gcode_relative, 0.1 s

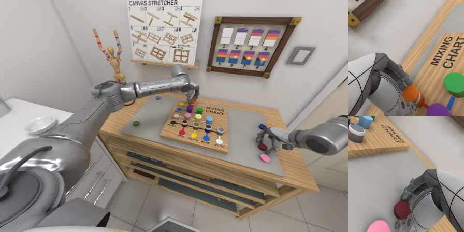R 587 -294 29, 2 1 -100, 94 34 3, 42, tips 14 21 134, 26 79 135, 6 79 136, -11 43 72. L 797 107 82, 2 -1 -100, -87 50 -2, 31, tips 14 -24 134, 25 -72 135, 7 -71 136, -11 -46 60. Base. Camera 136 24 528, 71 22 -67, 30 -95 0

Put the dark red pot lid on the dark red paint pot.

T1 G91 G1 X0.0 Y0.0 Z0.0 A0.0 B0.0 C0.0 S34.8
T1 M100 (thumb) -0.8 1.0 0.0
T1 M100 (index) 0.0 -1.8 0.0
T1 M100 (middle) 0.0 -1.9 0.0
T2 G91 G1 X0.0 Y0.7 Z-2.0 A0.0 B0.0 C0.0 S16.4
